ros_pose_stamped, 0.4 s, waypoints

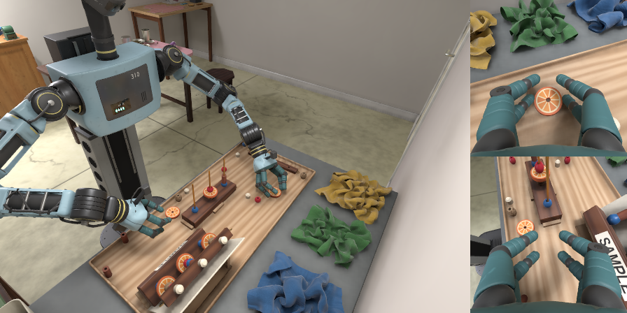R 450 -200 89, 18 64 -75, 96 -26 0, 30, tips 19 -23 131, 19 23 131, -19 23 131, -19 -23 131. L 639 167 34, 74 -28 -62, -36 -93 0, 23, tips 19 19 131, 19 -20 131, -19 -31 132, -19 30 131. Base. Camera 910 -486 736, -45 64 -63, 81 59 2
right_pose: {position: {x: 0.4500, y: -0.1998, z: 0.0893}, orientation: {x: -0.742, y: -0.568, z: -0.284, w: 0.215}}
right_gripper: {position: 0.0301}
right_thumb: {thumb_x: 0.0186, thumb_y: -0.0231, thumb_z: 0.1312}
right_index: {index_x: 0.0186, index_y: 0.0232, index_z: 0.1312}
right_middle: {middle_x: -0.0186, middle_y: 0.0228, middle_z: 0.1306}
right_ring: {ring_x: -0.0186, ring_y: -0.0229, ring_z: 0.1308}
left_pose: {position: {x: 0.6387, y: 0.1669, z: 0.0336}, orientation: {x: 0.884, y: -0.163, z: 0.431, w: 0.079}}
left_gripper: {position: 0.0226}
left_thumb: {thumb_x: 0.0186, thumb_y: 0.0186, thumb_z: 0.1312}
left_index: {index_x: 0.0186, index_y: -0.0203, index_z: 0.1309}
left_middle: {middle_x: -0.0186, middle_y: -0.0313, middle_z: 0.1317}
left_ring: {ring_x: -0.0186, ring_y: 0.0305, ring_z: 0.1314}
base: {forward: 0.0000, left: 0.0000, turn_left: 0.000}

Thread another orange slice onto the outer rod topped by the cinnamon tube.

right_pose: {position: {x: 0.4307, y: -0.3109, z: 0.0986}, orientation: {x: -0.691, y: -0.629, z: -0.264, w: 0.238}}
right_gripper: {position: 0.0303}
right_thumb: {thumb_x: 0.0186, thumb_y: -0.0235, thumb_z: 0.1312}
right_index: {index_x: 0.0186, index_y: 0.0227, index_z: 0.1311}
right_middle: {middle_x: -0.0186, middle_y: 0.0232, middle_z: 0.1307}
right_ring: {ring_x: -0.0186, ring_y: -0.0228, ring_z: 0.1309}
left_pose: {position: {x: 0.6387, y: 0.1668, z: 0.0320}, orientation: {x: 0.885, y: -0.159, z: 0.431, w: 0.077}}
left_gripper: {position: 0.0093}
left_thumb: {thumb_x: 0.0186, thumb_y: 0.0106, thumb_z: 0.1312}
left_index: {index_x: 0.0186, index_y: -0.0135, index_z: 0.1309}
left_middle: {middle_x: -0.0186, middle_y: -0.0302, middle_z: 0.1315}
left_ring: {ring_x: -0.0186, ring_y: 0.0299, ring_z: 0.1314}
